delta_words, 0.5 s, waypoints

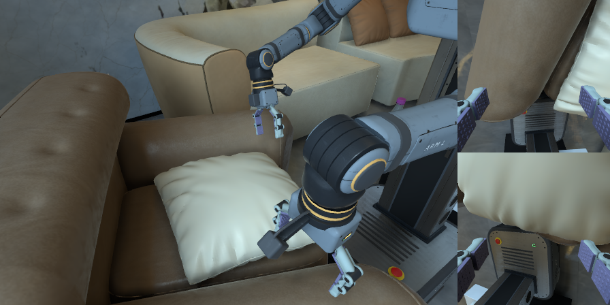R 118 480 769, 13 91 -38, -40 40 82, 106. L 115 402 275, -1 99 13, -57 -11 81, 106. Camera 1109, -1 58 82, 100 2 0

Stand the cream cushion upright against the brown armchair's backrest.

R right 48 down 70 near 1 tipnear 27 cw 23 tipright 4 L right 0 tipnear 1
